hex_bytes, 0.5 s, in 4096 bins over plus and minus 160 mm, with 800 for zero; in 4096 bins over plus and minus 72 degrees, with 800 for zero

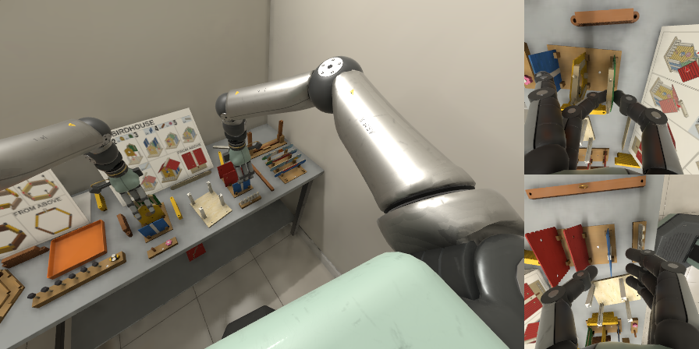R -86 563 515, 0 100 0, 54 0 -84, 40, tips 0 -29 145, 23 28 147, 0 28 147, -23 28 147. L -461 581 411, -1 100 2, -55 -3 83, 0, tips 0 9 144, 23 -87 142, 0 -7 146, -23 -87 142. Base. Camera 686, 0 74 67, 100 0 0

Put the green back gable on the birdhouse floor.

800800800800800800AF48008008008008008008008008008008008007DF7F7632800800800FFF800800800800800800800800800800800800800800800
